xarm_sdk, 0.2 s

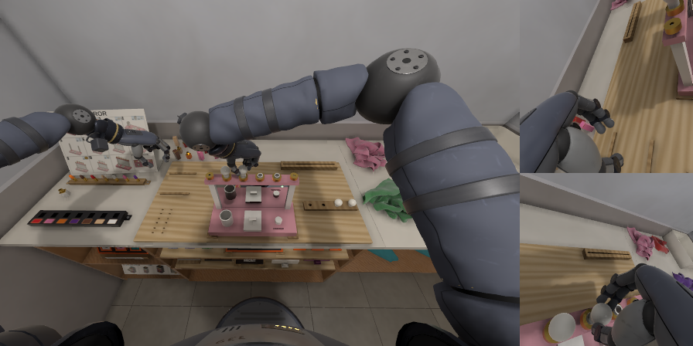R 493 53 1071, 1 0 -100, 74 -67 0, 22, tips 15 27 124, 24 65 125, 6 64 125, -11 43 56, -22 42 51. L 563 357 1034, 1 0 -100, -64 77 0, 35, tips 16 -22 124, 23 -72 125, 6 -72 125, -10 -40 66, -21 -39 59. Base. Head 0 48. Camera 128 1 1455, 67 0 -74, 0 -100 0
right.set_servo_cartesian([492.5, 53.3, 1071.2, 179.8, -0.5, 47.7])
right.set_gripper_position(196)
right.move_thumb(14.9, 27.3, 124.0)
right.move_index(24.2, 64.8, 124.8)
right.move_middle(5.7, 64.2, 124.7)
right.move_ring(-10.6, 42.7, 55.8)
right.move_little(-22.4, 42.1, 50.9)
left.set_servo_cartesian([562.7, 357.1, 1034.4, -179.7, 0.3, -140.2])
left.set_gripper_position(312)
left.move_thumb(15.6, -21.8, 124.1)
left.move_index(23.5, -72.2, 125.4)
left.move_middle(6.1, -71.9, 125.2)
left.move_ring(-9.6, -40.3, 65.7)
left.move_little(-21.1, -39.0, 59.4)
base.move(0.0, 0.0, 0.0)
head.move(0.1, 48.0)

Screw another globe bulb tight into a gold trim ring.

right.set_servo_cartesian([492.6, 52.6, 1069.1, 179.9, 0.1, 47.9])
right.set_gripper_position(210)
right.move_thumb(14.9, 25.8, 124.0)
right.move_index(24.1, 66.4, 124.9)
right.move_middle(5.7, 65.7, 124.8)
right.move_ring(-10.7, 42.8, 55.7)
right.move_little(-21.8, 41.7, 50.8)
left.set_servo_cartesian([563.3, 357.0, 1033.9, -179.8, 0.3, -140.2])
left.set_gripper_position(311)
left.move_thumb(15.5, -22.2, 124.1)
left.move_index(23.4, -72.2, 125.3)
left.move_middle(6.1, -71.2, 125.2)
left.move_ring(-9.7, -40.2, 65.1)
left.move_little(-21.4, -39.5, 59.0)
